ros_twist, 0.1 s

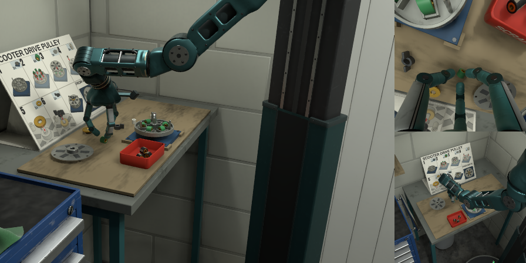R 323 -404 49, -1 0 -100, 94 34 -1, 25, tips 0 -21 153, 18 10 152, -18 10 152. Base. Camera 1057 730 594, -66 -66 -37, -72 69 6

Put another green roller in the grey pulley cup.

twist: {linear: {x: -0.003, y: 0.001, z: -0.042}, angular: {x: 0.00, y: 0.00, z: 0.00}}
gripper: {position: 0.025}
thumb: {thumb_x: 0.000, thumb_y: 0.000, thumb_z: 0.000}
index: {index_x: 0.000, index_y: 0.000, index_z: 0.000}
middle: {middle_x: 0.000, middle_y: 0.000, middle_z: 0.000}
cmd_vel: {linear: {x: 0.000, y: 0.000}, angular: {z: 0.00}}
